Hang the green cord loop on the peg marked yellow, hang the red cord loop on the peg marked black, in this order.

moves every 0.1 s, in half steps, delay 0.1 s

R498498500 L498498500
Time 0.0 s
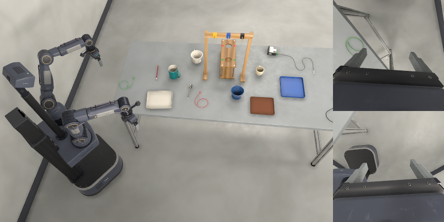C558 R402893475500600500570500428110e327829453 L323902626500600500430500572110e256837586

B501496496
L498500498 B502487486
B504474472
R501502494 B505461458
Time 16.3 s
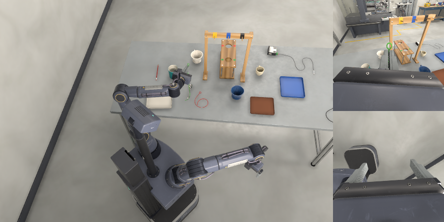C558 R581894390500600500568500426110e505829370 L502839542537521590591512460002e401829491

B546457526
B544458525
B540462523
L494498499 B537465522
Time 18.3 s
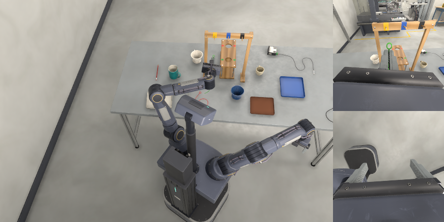C558 R646893420500600500580500440110e575829386 L541839555520521596597512477002e451829486

hold
hold
hold
hold
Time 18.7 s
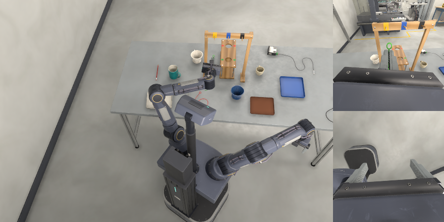C558 R645893420500600500580500440110e575829386 L541839555520521596597512477002e451829486

hold
hold
hold
hold
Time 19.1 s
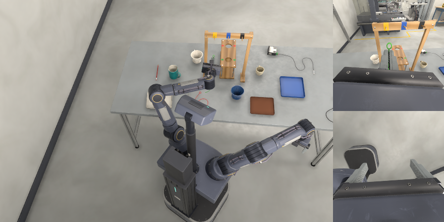C558 R645893420500600500580500440110e575829386 L541839555520521596597512477002e451829486

hold
hold
hold
hold
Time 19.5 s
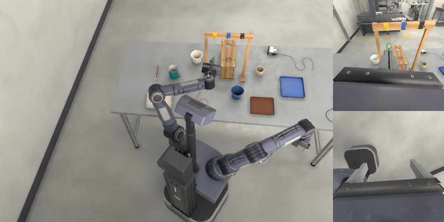C558 R645893420500600500580500440110e575829386 L541839555520521596597512477002e451829486

hold
hold
hold
L501500524
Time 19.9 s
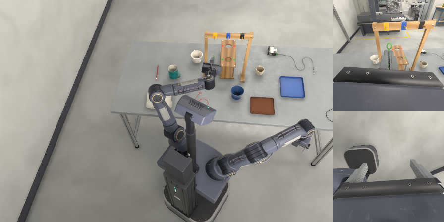C558 R645893420500600500580500440110e575829386 L541839555520521596597512477002e451829486

L505502554500498500500
L509506584
L510504595502498500500
L508504592502496500500
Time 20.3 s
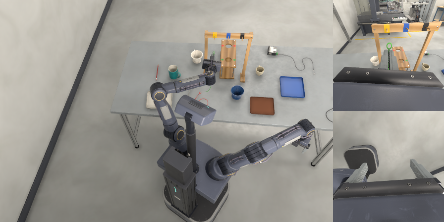C558 R645893420500600500580500440110e575829386 L542840562519521596597512478002e455830490

L508504578
L505504556500496500500
L503502540
L501500520
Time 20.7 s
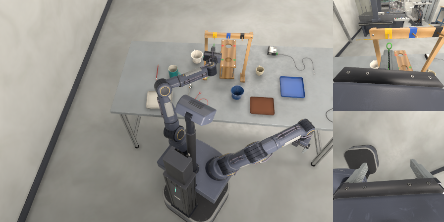C558 R645893420500600500580500440110e575829386 L544841581517521596597512480002e461832498

R498498498
hold
hold
hold
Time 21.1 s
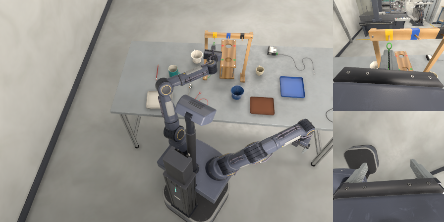C558 R645893420500600500580500440110e575829386 L545841585516521596597512481002e462833500

hold
hold
hold
hold
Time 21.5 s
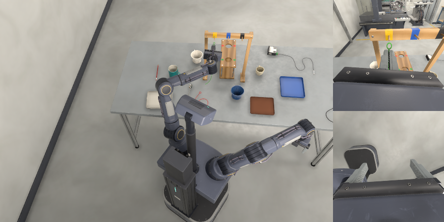C558 R645893420500600500580500440110e575829386 L545841585516521596597512481002e462833500

hold
hold
hold
hold
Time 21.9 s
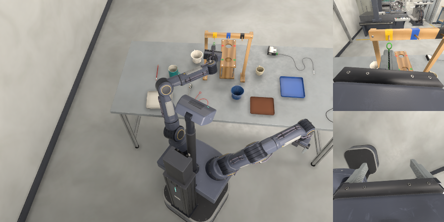C558 R645893420500600500580500440110e575829386 L545841585516521596597512481002e462832500

hold
hold
hold
hold
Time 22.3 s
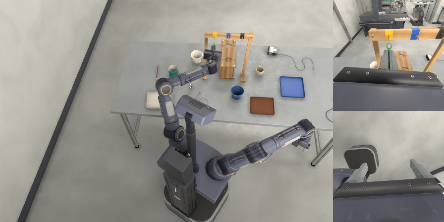C558 R645893420500600500580500440110e575829386 L545841585516521596597512481002e462832500

hold
hold
hold
hold
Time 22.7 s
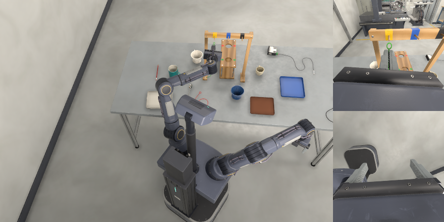C558 R645893420500600500580500440110e575829386 L545841585516521596597512481002e462832500

L499500508
L500502518502500498500
L501502522
L501502522
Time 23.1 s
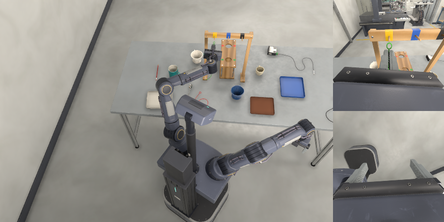C558 R645893420500600500580500440110e575829386 L545842586516521596597512481002e463833501

L500502518
L500502514
L500500514
L500500518
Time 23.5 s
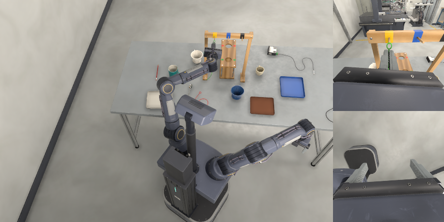C558 R645893420500600500580500440110e575829386 L546842591516520597598511481002e464834503

L502502518
L502502518
L500500518
L501502522
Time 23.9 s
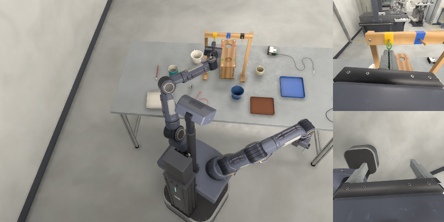C558 R645893420500600500580500440110e575829386 L547843595516520597598511481002e466835505

L503502524
L503502524
L500504518
L500504512
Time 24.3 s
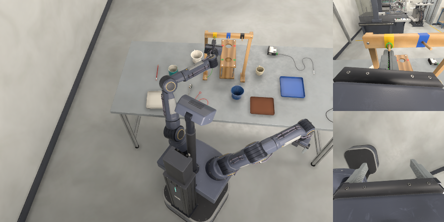C558 R645893420500600500580500440110e575829386 L547844600516521597598511481002e468836507

L499502506
hold
hold
hold
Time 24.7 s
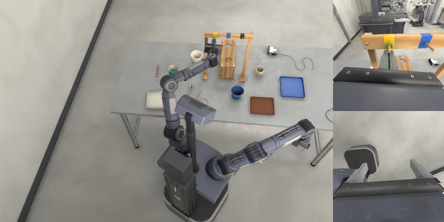C558 R645893420500600500580500440110e575829386 L548844602516520597598511481002e469837508

hold
hold
hold
hold
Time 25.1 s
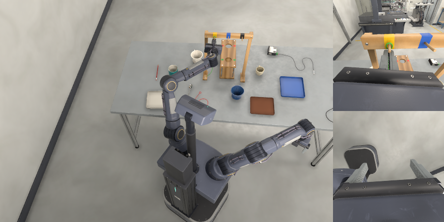C558 R645893420500600500580500440110e575829386 L548845602516520597598511481002e469837508

hold
hold
hold
hold
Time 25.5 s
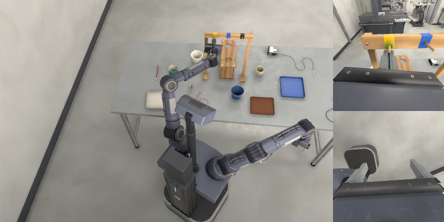C558 R645893420500600500580500440110e575829386 L548845602516520597598511481002e469837508

hold
hold
hold
hold
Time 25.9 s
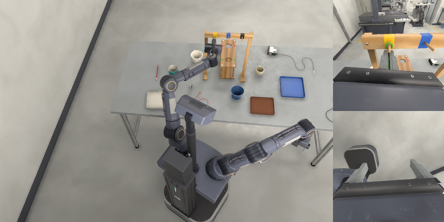C558 R645893420500600500580500440110e575829386 L548845602516520597598511481002e469837508

hold
hold
L498498498500500500528
hold
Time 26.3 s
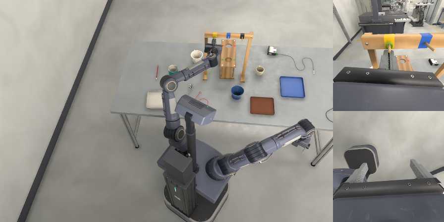C558 R645893420500600500580500440110e575829386 L548845602516520597598511481002e469837508

hold
hold
hold
hold
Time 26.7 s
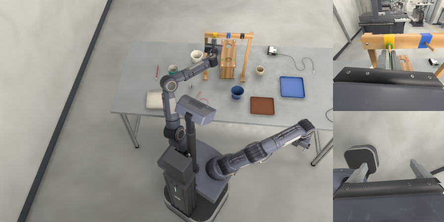C558 R645893420500600500580500440110e575829386 L548844602516520597598511481012e469837508

hold
hold
L497498492
L495498478
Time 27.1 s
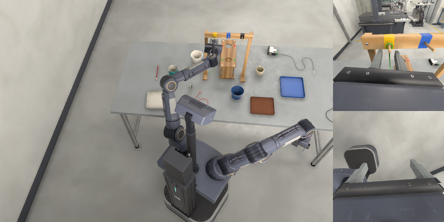C558 R645893420500600500580500440110e575829386 L548844602516520597598511481030e469837508

L491498459
L488498441
L483502426
L475504414
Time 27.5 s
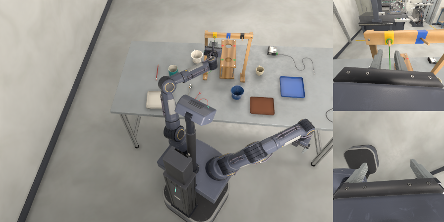C558 R645893420500600500580500440110e575829386 L546844594517520597598511481030e466834504

L469508415
L469512431
L474512457
L486506482
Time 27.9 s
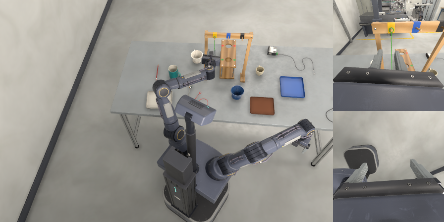C558 R645893420500600500580500440110e575829386 L542846579517520597598511481030e457831494

hold
hold
hold
hold
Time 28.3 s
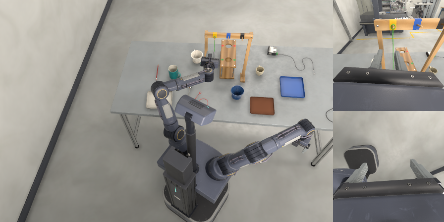C558 R645893420500600500580500440110e575829386 L539847576516520597598511481030e456830492

hold
hold
hold
hold
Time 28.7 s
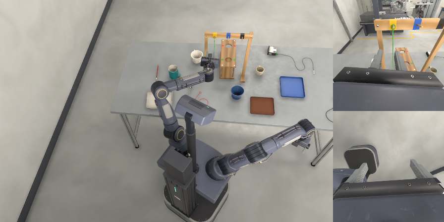C558 R645893420500600500580500440110e575829386 L539847576516520597598511481030e456830492

hold
hold
L492514497492500503494
L483530496483502508500
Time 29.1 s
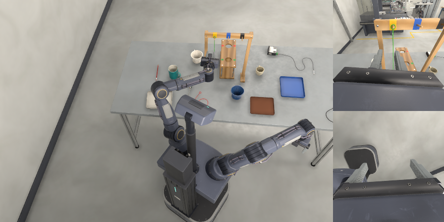C558 R645893420500600500580500440110e575829386 L539847576516520597598511481030e456830492

L475544495475504511500
L471554494470504514500
L471562492468504516500
L471562492468504514500
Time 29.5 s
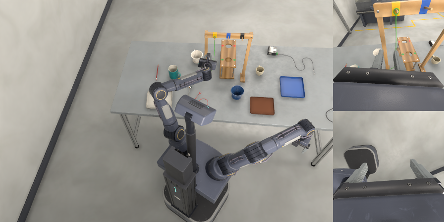C558 R645893420500600500580500440110e575829386 L535856575516537591596515477024e454830490

L469564492466504514500
L468566490466506514500
L470568490466506514500
L470570490465506512500
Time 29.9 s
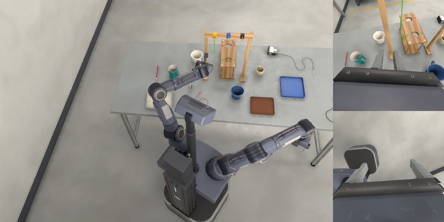C558 R645893420500600500580500440110e575829386 L530868573514557581594519470024e452830489

L472574489467508512500
L472576489467508512500
L474578489467508512500e502510528
L474582489465508510500
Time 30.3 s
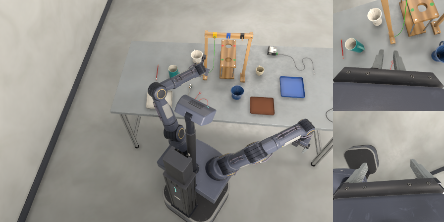C558 R645893420500600500580500440110e575829386 L524884572511576564590520461024e453831492

L476586489465508510500
L480586488467510510500
L480592488467510510500
L483594490467510508500
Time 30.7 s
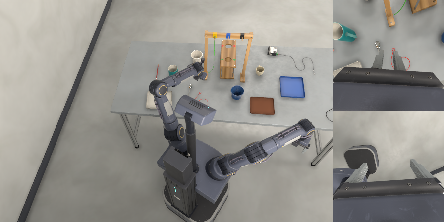C558 R645893420500600500580500440110e575829386 L520902569508590542586516451024e454834499

L487598490465510508500
L489600489467510508500
L491588491472508506500
L493574493476506505500
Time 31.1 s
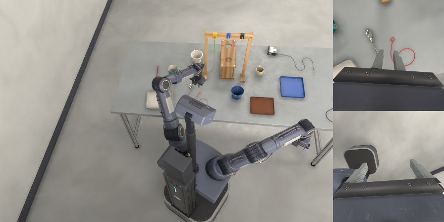C558 R645893420500600500580500440110e575829386 L516926567503599515580507440024e457840512

L495556495482504504500
L498540496488504502500
L499520496
hold
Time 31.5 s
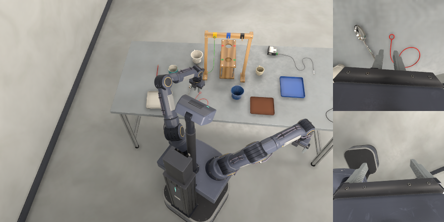C558 R645893420500600500580500440110e575829386 L515939566500600501577500437024e460847521

L500498498500500500500
hold
L500502498
L508520501
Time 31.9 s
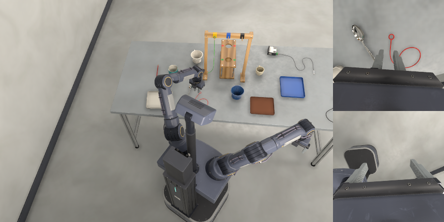C558 R645893420500600500580500440110e575829386 L515940566500600500577500436024e460848521

L515538504500498500500
L513544504500496500500
L508540503
L502532500
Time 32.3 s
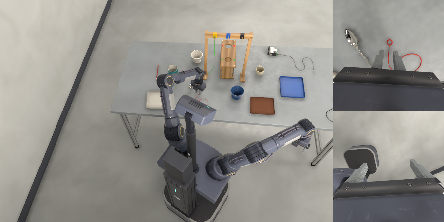C558 R645893420500600500580500440110e575829386 L518947567500600500578500438024e462851525

L500522500
L498512500
L500508498
L500504498
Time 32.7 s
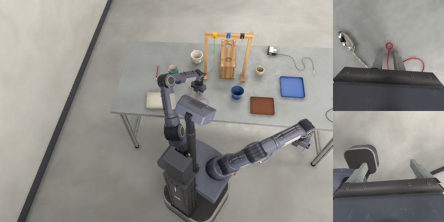C558 R645893420500600500580500440110e575829386 L518952567500600500578500438024e464853527

hold
L500502498500500500476
hold
hold
hold
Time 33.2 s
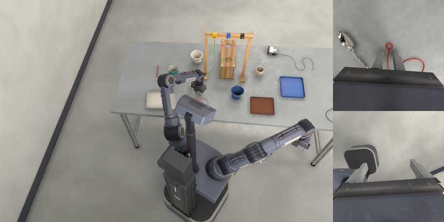C558 R645893420500600500580500440110e575829386 L518952567500600500578500438023e464853527

hold
hold
hold
hold
L496478501504498499500
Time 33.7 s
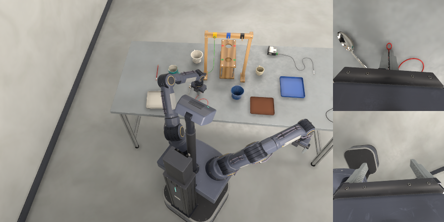C558 R645893420500600500580500440110e575829386 L519952567500600500578500438002e464853527

L498452500510498499500
L502418502516498496500
L506396503520498496500
L510384501522496497500
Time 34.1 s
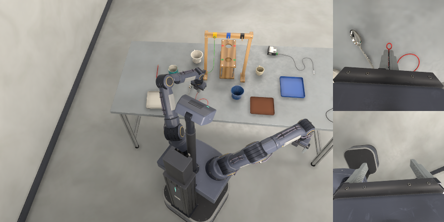C558 R645893420500600500580500440110e575829386 L519940568502600508579504439002e462848522

L512384500524496497500
L516384500524496495500
L520384499526496495500
L526388499526496495500
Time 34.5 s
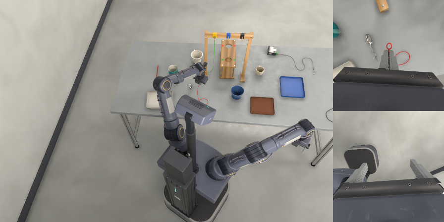C558 R645893420500600500580500440110e575829386 L522915568504597526581511443002e459838509

L530388498528496494500
L536388497528496494500
L540390497530496494500
L546392496531496492500
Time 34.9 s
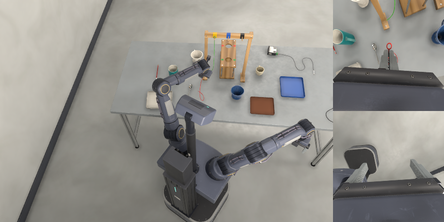C558 R645893420500600500580500440110e575829386 L529891567507589545583519448002e458834501

L550396496531496492500
L556396497533496492500
L562402498535496492500
L570406499537496489500
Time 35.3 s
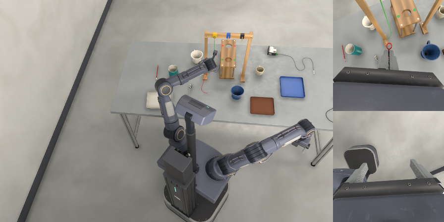C558 R645893420500600500580500440110e575829386 L541869567511576565586525456002e462832499

L573412501537498489500
L577418502539498489500
L581426504539498489500e567510516
L584438508539496489500e573514517
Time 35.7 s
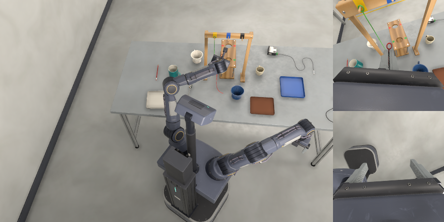C558 R645893420500600500580500440110e575829386 L557851567514555582589529466002e472833501

L584446512539498489500
L574458513535500490500
L564468514529500490500
L546480512523500493500
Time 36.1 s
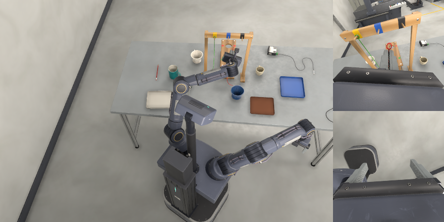C558 R646893420500600500580500440110e575829386 L574840569516531594592530475002e487836503

L532488510516500496500
L515492504510500497500
hold
L496498501500500500500
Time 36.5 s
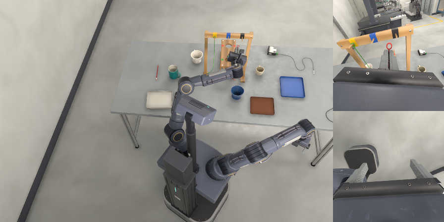C558 R646893420500600500580500440110e575829386 L581838571516521596593529478002e494838503

hold
hold
hold
hold
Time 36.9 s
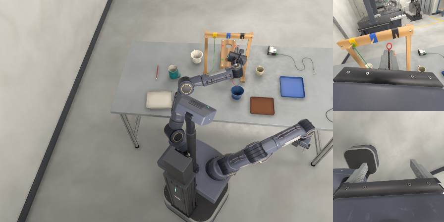C558 R645893420500600500580500440110e575829386 L580838571516521596593529478002e494838503

L496500501
hold
hold
L496498501
